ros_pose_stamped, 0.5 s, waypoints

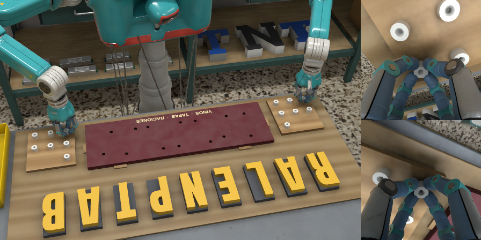R 396 -387 36, 0 -1 -100, 47 88 -1, 13, tips 0 -13 124, 14 0 124, 0 14 124, -14 0 124. L 471 430 37, 0 1 -100, 30 -95 -1, 14, tips 0 13 124, 12 0 124, 0 -15 124, -15 0 124. Base. Camera 1440 -298 1115, -66 19 -73, 28 96 0
right_pose: {position: {x: 0.3962, y: -0.3870, z: 0.0359}, orientation: {x: -0.242, y: -0.970, z: 0.003, w: 0.001}}
right_gripper: {position: 0.0134}
right_thumb: {thumb_x: 0.0000, thumb_y: -0.0127, thumb_z: 0.1236}
right_index: {index_x: 0.0136, index_y: 0.0000, index_z: 0.1235}
right_middle: {middle_x: 0.0000, middle_y: 0.0141, middle_z: 0.1238}
right_ring: {ring_x: -0.0136, ring_y: 0.0000, ring_z: 0.1237}
left_pose: {position: {x: 0.4713, y: 0.4296, z: 0.0374}, orientation: {x: -0.988, y: -0.151, z: 0.001, w: 0.005}}
left_gripper: {position: 0.0141}
left_thumb: {thumb_x: 0.0000, thumb_y: 0.0128, thumb_z: 0.1236}
left_index: {index_x: 0.0123, index_y: 0.0000, index_z: 0.1242}
left_middle: {middle_x: 0.0000, middle_y: -0.0147, middle_z: 0.1239}
left_ring: {ring_x: -0.0148, ring_y: 0.0000, ring_z: 0.1239}
base: {forward: 0.0000, left: 0.0000, turn_left: 0.000}

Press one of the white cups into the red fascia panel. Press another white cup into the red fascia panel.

right_pose: {position: {x: 0.4019, y: -0.3758, z: 0.0717}, orientation: {x: -0.242, y: -0.970, z: 0.003, w: 0.001}}
right_gripper: {position: 0.0000}
right_thumb: {thumb_x: 0.0000, thumb_y: 0.0211, thumb_z: 0.0934}
right_index: {index_x: -0.0292, index_y: 0.0000, index_z: 0.0766}
right_middle: {middle_x: 0.0000, middle_y: -0.0295, middle_z: 0.0759}
right_ring: {ring_x: 0.0294, ring_y: 0.0000, ring_z: 0.0772}
left_pose: {position: {x: 0.4713, y: 0.4244, z: 0.0692}, orientation: {x: -0.988, y: -0.151, z: 0.001, w: 0.005}}
left_gripper: {position: 0.0000}
left_thumb: {thumb_x: 0.0000, thumb_y: -0.0137, thumb_z: 0.1040}
left_index: {index_x: -0.0228, index_y: 0.0000, index_z: 0.0925}
left_middle: {middle_x: 0.0000, middle_y: 0.0232, middle_z: 0.0927}
left_ring: {ring_x: 0.0231, ring_y: 0.0000, ring_z: 0.0927}
